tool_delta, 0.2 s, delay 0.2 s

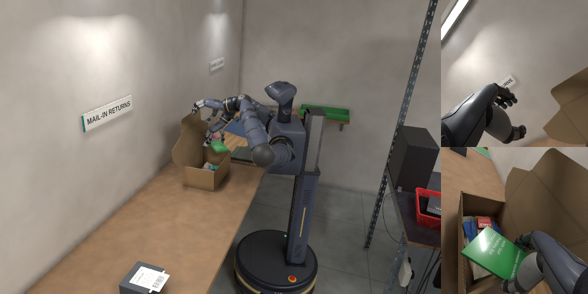R -7 768 1772, -1 100 -1, -90 -2 -44, 76, tips 14 2 124, 21 95 127, 4 91 125, -13 91 121, -28 103 103. L -79 490 1445, -60 79 13, 77 61 -17, 50, tips 15 -14 125, 21 -79 126, 4 -80 125, -12 -80 122, -27 -82 109. Base. Camera 1742, 1 41 91, 100 -3 0

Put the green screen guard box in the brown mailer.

R527530501500500518485t498511500i500500500m501492499r500497500l500500500 L500500500500500500499t500500500i500500500m500500500r500500500l500500500 B500500500
